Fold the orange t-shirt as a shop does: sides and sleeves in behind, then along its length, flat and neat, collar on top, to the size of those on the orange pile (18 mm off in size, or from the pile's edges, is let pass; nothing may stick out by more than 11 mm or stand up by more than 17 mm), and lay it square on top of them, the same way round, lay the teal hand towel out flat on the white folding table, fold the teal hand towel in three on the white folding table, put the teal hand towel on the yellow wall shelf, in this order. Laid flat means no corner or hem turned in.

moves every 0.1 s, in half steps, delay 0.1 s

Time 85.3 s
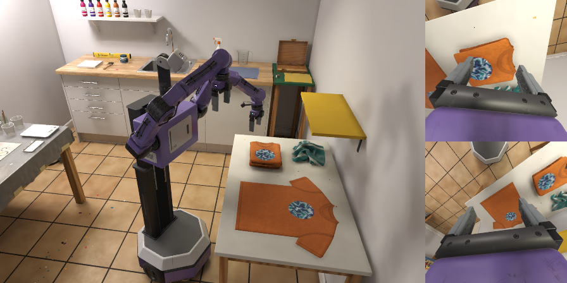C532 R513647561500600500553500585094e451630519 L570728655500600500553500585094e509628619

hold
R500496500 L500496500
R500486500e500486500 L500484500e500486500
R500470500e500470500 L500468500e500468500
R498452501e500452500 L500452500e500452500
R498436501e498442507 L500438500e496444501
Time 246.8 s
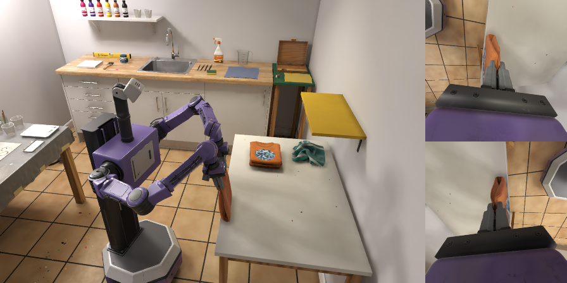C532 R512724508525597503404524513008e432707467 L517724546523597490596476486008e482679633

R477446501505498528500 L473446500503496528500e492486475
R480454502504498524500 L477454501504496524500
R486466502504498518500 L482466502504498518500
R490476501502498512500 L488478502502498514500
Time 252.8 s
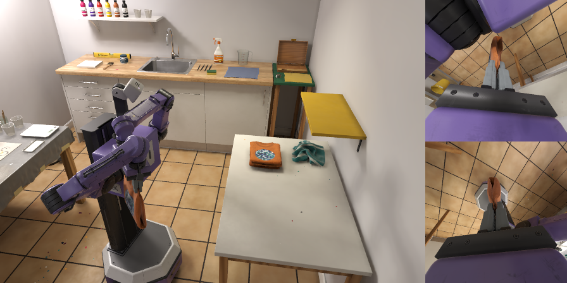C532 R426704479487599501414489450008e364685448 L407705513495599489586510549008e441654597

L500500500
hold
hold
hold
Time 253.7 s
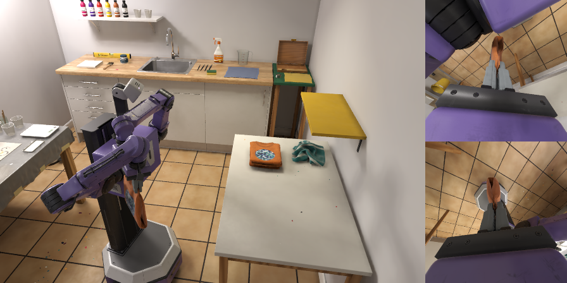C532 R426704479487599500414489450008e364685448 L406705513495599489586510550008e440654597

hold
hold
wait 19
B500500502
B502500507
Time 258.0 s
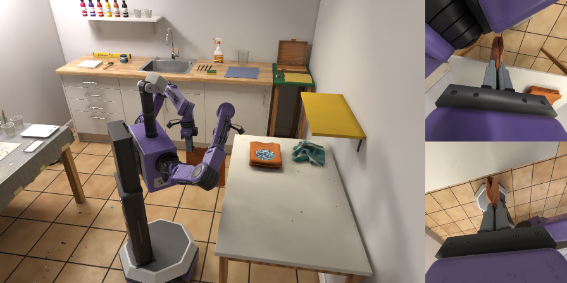C532 R515704550491599490484489402008e499685482 L476705556505599489517510598008e433654636

B513501552
B510501544
R497498499 B508501535
B506501525
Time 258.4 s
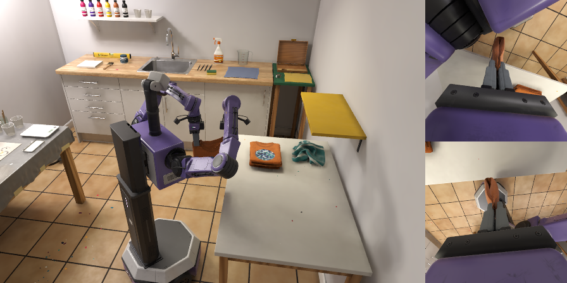C532 R522704569493599489499489401008e517685499 L484705569507599490501510599008e428654641

R499498496 L499500496 B504501515
R499500496 B503501506
B506501499
B515501495
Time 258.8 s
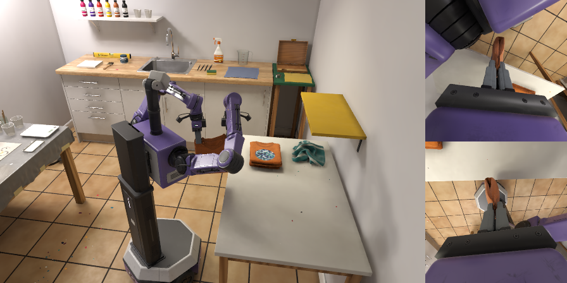C532 R524704575494599489504489401008e523685505 L485705574508599490496510599008e427654643

R503500501 B526500491
B537500487
B547500483
B555499482
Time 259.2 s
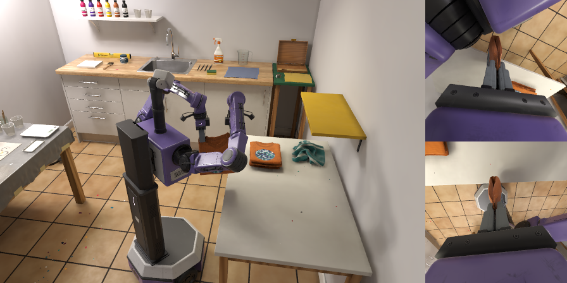C532 R531704579494599489502489401008e529685510 L492704578508599490498510599008e435654649

B561499479
B566499479
B570499479
B572498477
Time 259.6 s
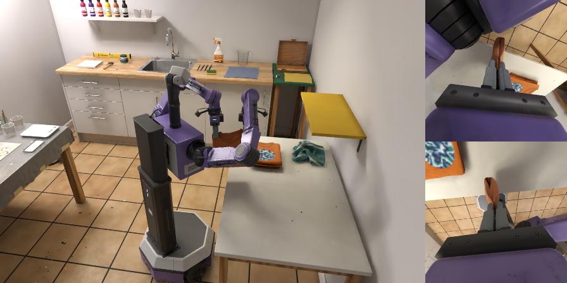C532 R549704589493599489498489401008e544685520 L511705590507599490503510599008e457654663

B572498478
R499500498 B570498479
B567498481
L497498499 B562498482
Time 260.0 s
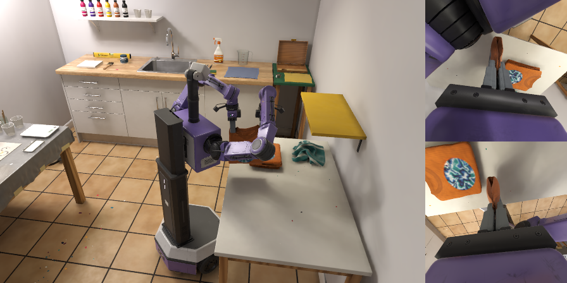C532 R573704600492599490492489401008e563685531 L534705603506599489508510599008e485654679

B556499486
B548499488
B539499490
R496498499 B529499492
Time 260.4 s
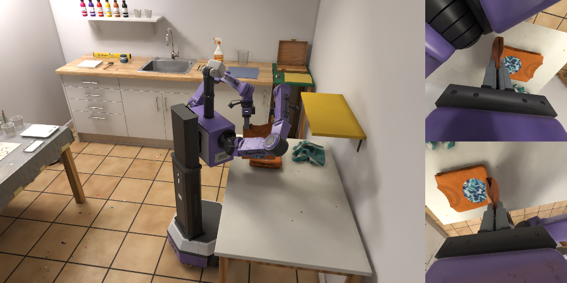C532 R592704607492599490487489401008e578685539 L554705612506599489513510599008e507654690

B519499496
hold
hold
hold
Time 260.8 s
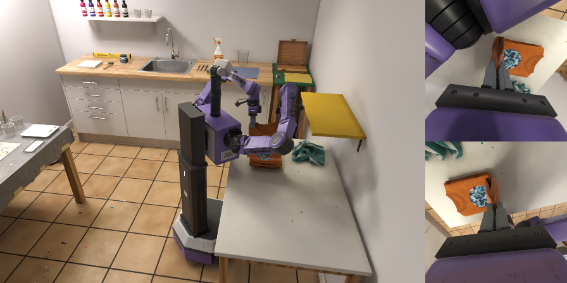C532 R599704610491599490485489402008e584685542 L561705616505599489515510598008e516654695

hold
hold
hold
hold
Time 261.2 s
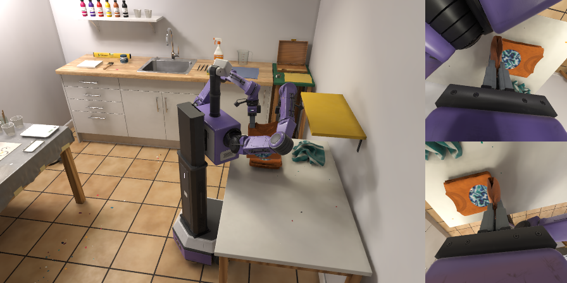C532 R599704610492599490485489402008e584685542 L560704615506599489515510598008e516654694

hold
hold
hold
hold
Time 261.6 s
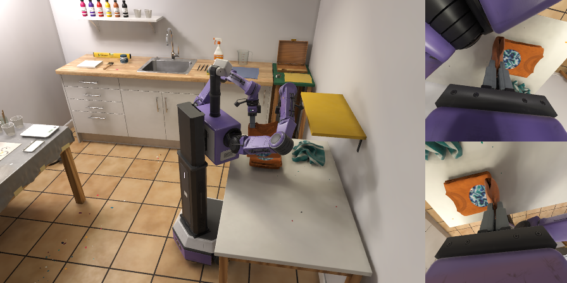C532 R598704610492599490485489402008e584685542 L560704615506599489515510598008e516654694

hold
hold
hold
hold
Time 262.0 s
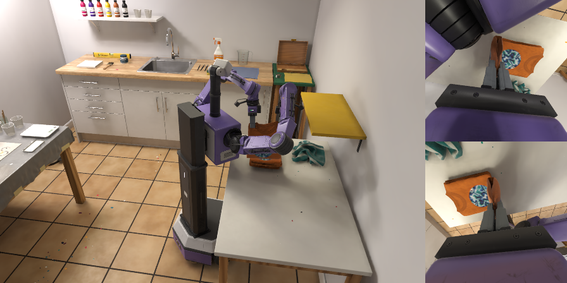C532 R599704610492599490485489402008e584685542 L560704615506599489515510598008e516654694

hold
hold
hold
R499504498 L499504498
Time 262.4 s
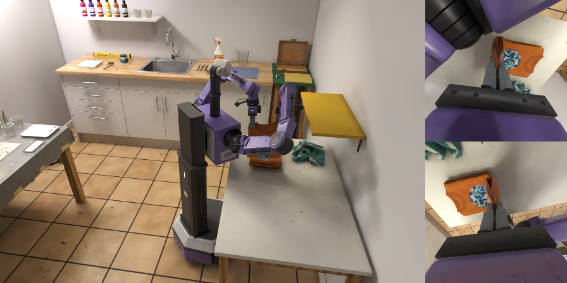C532 R599704610492599490485489402008e584685542 L560704615506599489515510598008e516654694

R501508496498500501500 L501508496498500501500
R504514492 L504514492
R506520492496500501500 L506520494496500501500
R507526496494500502500 L508526498494500502500
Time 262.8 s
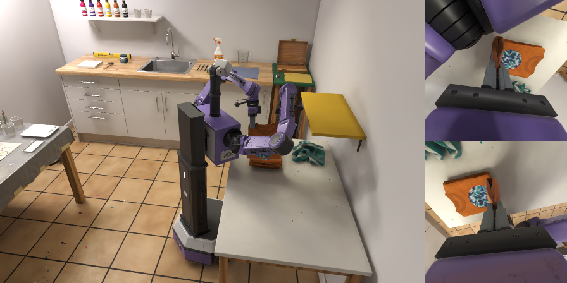C532 R599705609491599490485488402008e584686541 L560705615506599488515511598008e516654694

R507532502492500501500 L509530503490500501500
R510536511490500501500 L510534511488500502500
R511538522488500502500 L513534521488500502500
R512536532486500502500 L512536532486500502500
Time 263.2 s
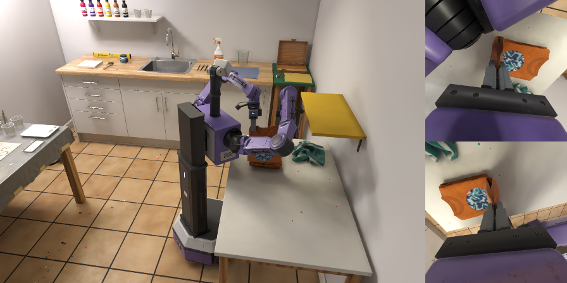C532 R600710609491599486485485402008e585687542 L562710615505599484515515598008e518655697

R514536542486500502500 L514534542486500502500
R512534549484500503500 L512534549484500503500
R510534551484500503500 L511534553484500501500e510520577
R510534551484500501500e529472562 L510534551482500502500
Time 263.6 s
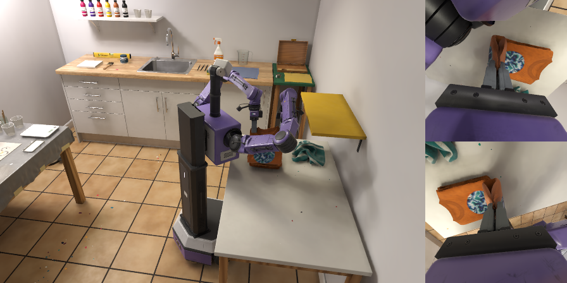C532 R602716615489597478486477404008e590685548 L564716620503597476514523596008e520657706

R510536551484500501500e523468564 L510536551482500502500
R510538549484500501500 L510536549482500504500
R508538550482500504500 L508538550482500504500
R508538550482500504500 L508538550482500504500
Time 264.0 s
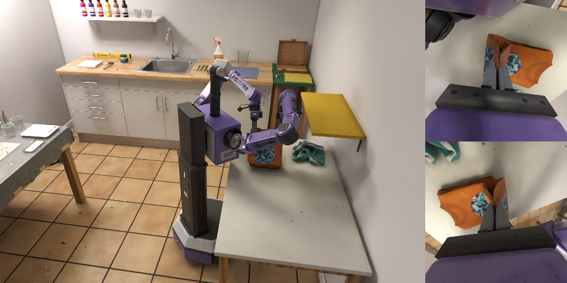C532 R604722623488594469486467407008e595681558 L566722629502594467514533593008e521661718

R507538548482500502500 L507538548482500504500
R507536546484500501500 L507536546482500502500
R505534542484500501500 L505534542484500503500
R505528536486500502500 L505528536486500502500
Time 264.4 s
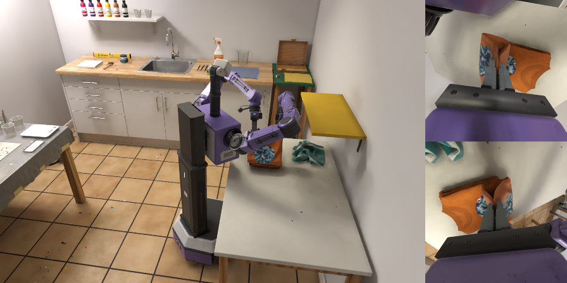C532 R605728631487590459487457411008e599679570 L567728637500590457513542590008e521666729

R505524528490500501500 L505524528488500502500
R504518520492500501500 L502518520
R502512514 L502512514494500500500
R501506508 L501506508
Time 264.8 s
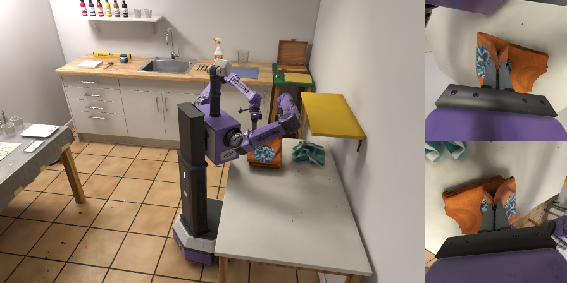C532 R606732636486587453487451414008e601678579 L568732642500587451513549586008e521671737

hold
hold
hold
L500500500
hold
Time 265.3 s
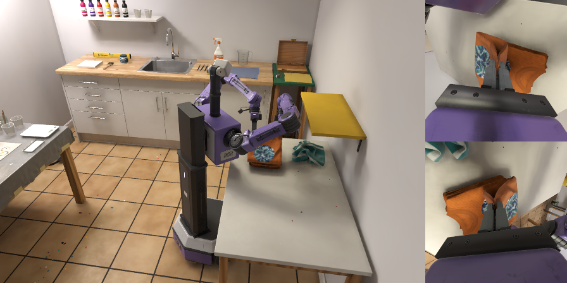C532 R606733637486586452487450414008e602678581 L568733643500586449513550586008e520672738

hold
R501502502498500501500 L501502502
R501506504496500501500 L499506504498500501500
R501510510494500502500 L501510510494500502500
R502516514492500502500 L501516515490500501500
R502522520488500502500 L502522520488500502500
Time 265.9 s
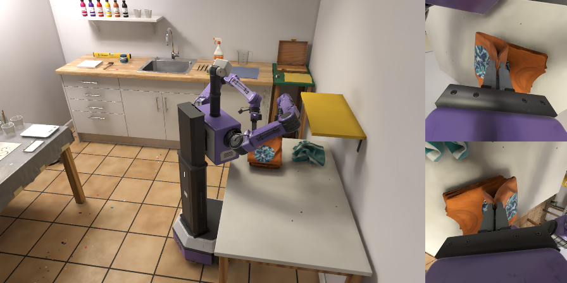C532 R606734638485586451487449415008e602679582 L568734643499586449513551585008e520673739

R504528524486500502500e501496554 L504528524486500502500
R503532528482500502500e497492568 L503532528484500503500
R504534532482500502500e496496573 L506534532480500504500e495558550
R505536534482500502500 L504536532480500502500e493564551
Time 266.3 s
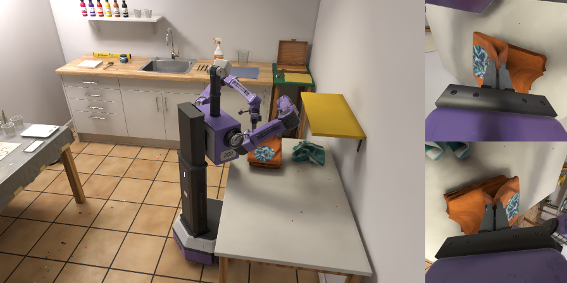C532 R607738641484582444488442419008e603678590 L569738647498582443512557581008e520678745

R505536534482500502500 L504538532480500502500
R506538532480500502500 L504538532480500502500
R505538530480500502500 L504540530480500504500
R504540530480500504500e487516578 L504540530480500504500
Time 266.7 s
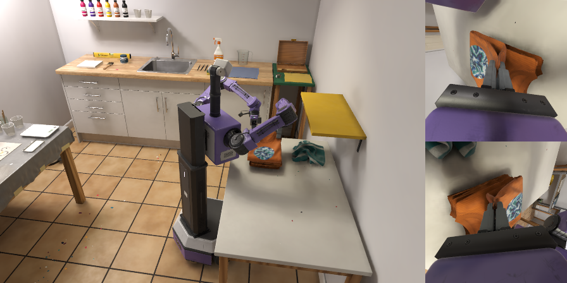C532 R608744647483575436489434426008e602679602 L570744652497575434511566574008e519689753

R503540528482500504500e483514579 L503540528482500504500
R502538527482500504500 L502538527482500504500
R502536525484500501500 L502536525484500501500
R502532520485500501500 L500532521486500502500
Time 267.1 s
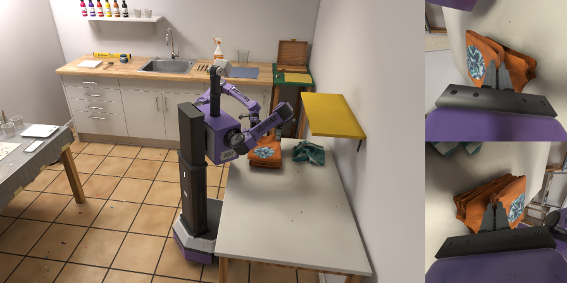C532 R608750651481567428490426434008e600682615 L570750657495567426510574567008e517698758

R502526518488500502500 L502528518488500502500
R502520512492500501500 L502520512490500501500
R501514508494500502500e488508527 L501514508
hold
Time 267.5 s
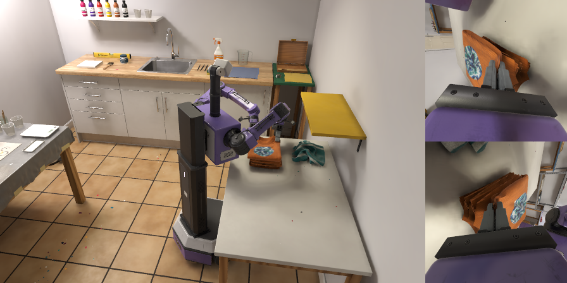C532 R609755654481561423491421440008e598685624 L570755660495561421509579561008e515705761

hold
L500502500
hold
hold
hold
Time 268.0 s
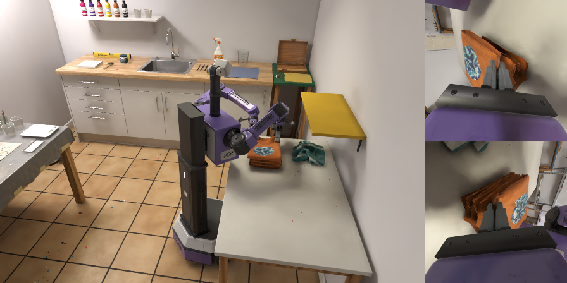C532 R609756655480560422491420441008e597686626 L571756661495560420509580560008e514706762

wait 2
R500498500499500498505 L502498499498500501505
R501496497499500498512 L501496497498500501512
L501494497
R501496496 L501496496
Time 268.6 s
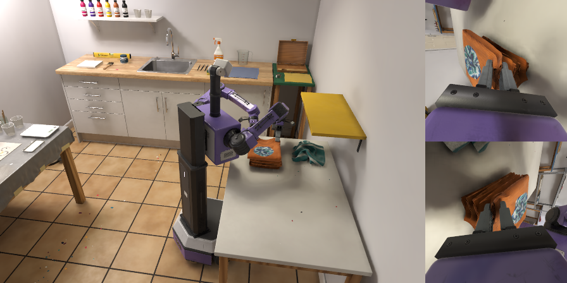C532 R609756655481560422491420441020e597685626 L571756661495560420509580559020e514706762

R501496497 L501496497
hold
hold
hold
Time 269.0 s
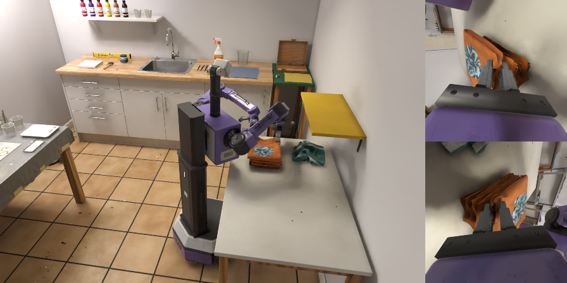C532 R609755654481560422491420441020e597685625 L571755660495560420509580559020e514706761

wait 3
R499500504 L501500504
R502500512502500499500 L501500510
R503500522 L503498522503500501500
R504498532504498499500 L504498532
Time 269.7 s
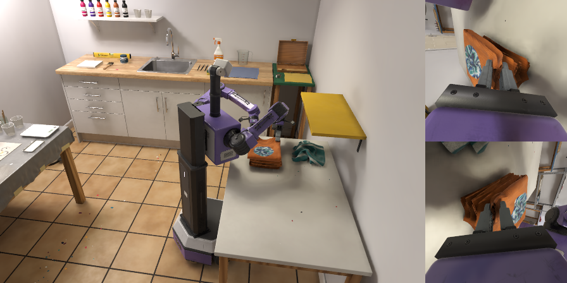C532 R609755655481560422491420441020e596685626 L571755661495560420509580559020e514706762

R505498541 L507496540504500501500
R506496544504498499500 L506496544504500499500
R506494544504500499500 L506494544506500498500e480500509
R505488542508500499500 L507488542508500498500
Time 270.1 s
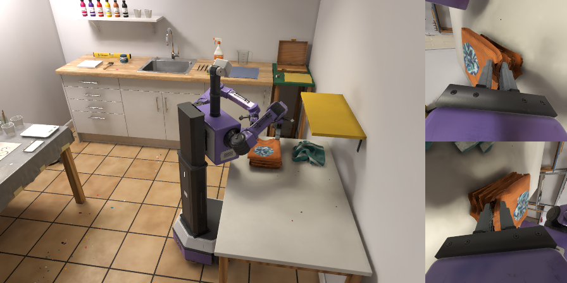C532 R610755661482561423491421439020e594687631 L572755666495561421509579561020e511706763

R505476534512500498500 L505476536512500498500
R503460528516500499500 L505460528516500497500
R502446520520500496500 L502448520518500498500
R502440514520500498500 L502442514520500498500
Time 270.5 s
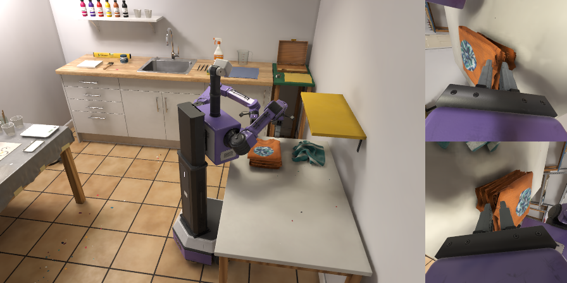C532 R611752667482566427490425435020e591687634 L573752673495565425510575565020e508703764

R501448510518500496500 L501448510518500498500
R502460508514500498500 L500460506514500498500
L501476504
R501490502
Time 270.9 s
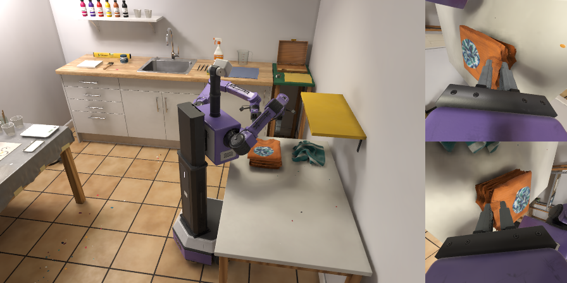C532 R611743669484573434489432427020e591682630 L573743675497573432510568572020e507695762

hold
hold
hold
R499498490504500501504
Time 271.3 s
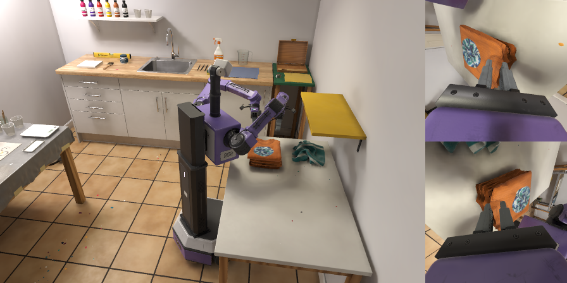C532 R611742669484574435489433426020e591681629 L573742675497574433511567573020e507694761

R495498478508500499512
R492498456516498497500
R490498436523498493512
R486494416532496490500
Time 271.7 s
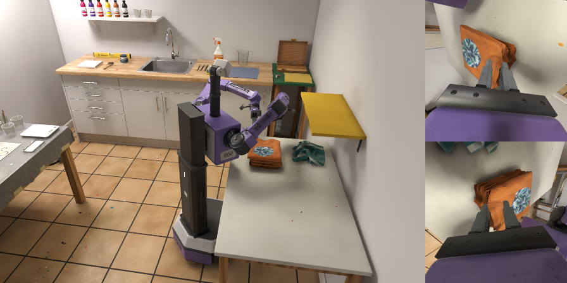C532 R610742665485578439488437423043e594679623 L573742675497574432511567573020e507694761

R481492403538498488509
R479494395542498488500
R478498394542498488503
R479504395541498491500
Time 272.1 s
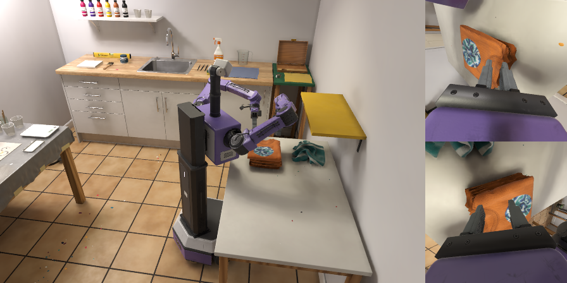C532 R608741650491589456486455412056e602677596 L573742675497574432511567573020e507694761

R481510397539498492500
R481518401538500494500
R482524405538500494500
R483528409536500495500
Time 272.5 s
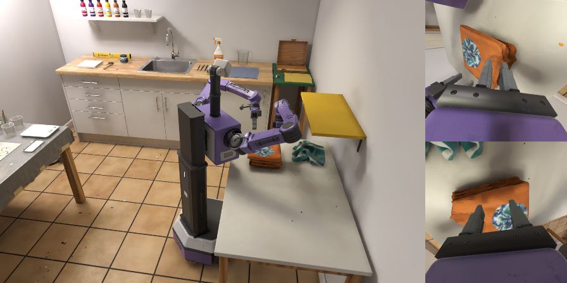C532 R605742634496597478485478404056e601684566 L573742675497574432511567573020e507694761

R486530416532500496500
R486530431526500496500
R489528447520500498500
R493524466
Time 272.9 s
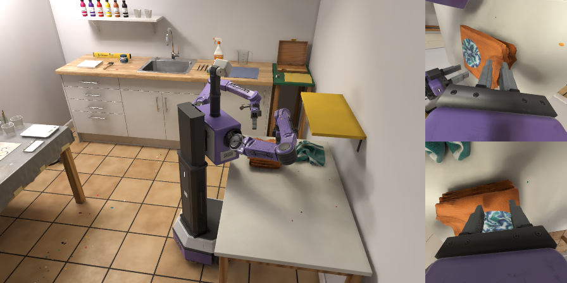C532 R602747621499600496484496401056e592700542 L573742675497574433511567573020e507694761

R496518480
hold
R499504498500500500500
R500502500
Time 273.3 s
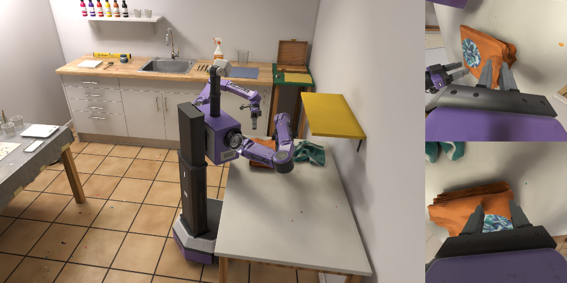C532 R601750617500600500485500401056e588708536 L573742675497574433511567573020e507694761

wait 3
R500502500
R500506500
R500512500
R500514500
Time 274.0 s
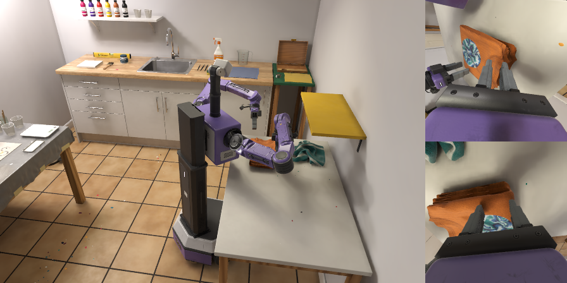C532 R602750617500600500485500401056e588708535 L573742675497574433511567573020e507694761

R500516500
R500514500
R500514500
R500514500
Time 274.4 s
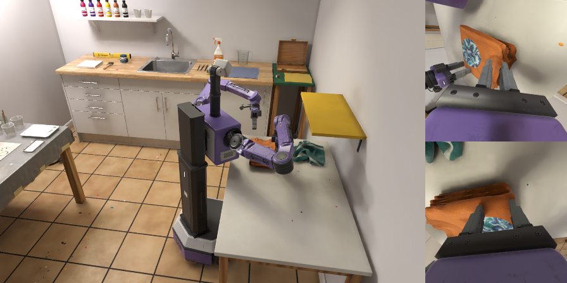C532 R602753617500600500485500401056e588709535 L573742675497574433511567573020e507694761

R500516500
R500516500
R500516500
R500516500
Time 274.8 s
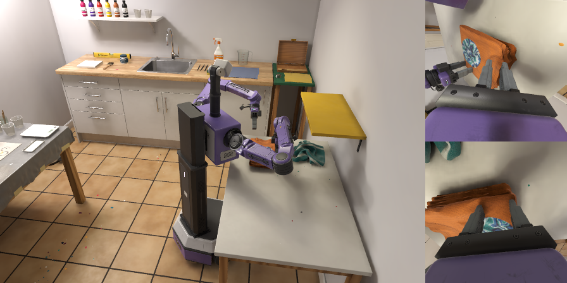C532 R602755617500600500485500401056e588710535 L573742675497574433511567573020e507694761

R499516498
R499516498500498500500
R500516500
R500516500
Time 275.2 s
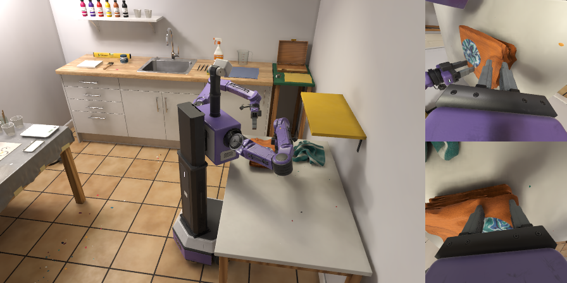C532 R602758617500600500485500401056e587711535 L573742675497574433511567573020e507694761

R500500500500500500500 B500500500
hold
hold
hold
